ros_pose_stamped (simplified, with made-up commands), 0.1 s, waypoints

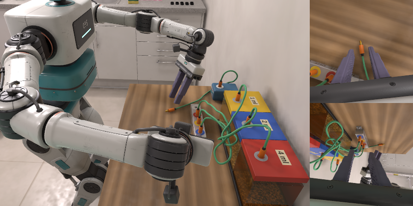R 535 -401 177, 21 79 -57, -97 26 0, 36. L 498 -57 64, -33 -17 -93, -46 89 0, 36. Base. Camera 482 -857 603, -7 81 -58, 100 9 1
right_pose: {position: {x: 0.5348, y: -0.4013, z: 0.1772}, orientation: {x: -0.540, y: 0.703, z: 0.281, w: 0.367}}
right_gripper: {position: 0.0359}
left_pose: {position: {x: 0.4980, y: -0.0571, z: 0.0644}, orientation: {x: 0.232, y: -0.954, z: 0.045, w: 0.186}}
left_gripper: {position: 0.0358}
base: {forward: 0.0000, left: 0.0000, turn_left: 0.000}

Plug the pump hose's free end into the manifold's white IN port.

right_pose: {position: {x: 0.5344, y: -0.4019, z: 0.1770}, orientation: {x: -0.538, y: 0.706, z: 0.278, w: 0.367}}
left_pose: {position: {x: 0.4963, y: -0.0582, z: 0.0533}, orientation: {x: 0.229, y: -0.955, z: 0.046, w: 0.181}}
left_gripper: {position: 0.0258}
base: {forward: -0.0003, left: -0.0001, turn_left: 0.000}
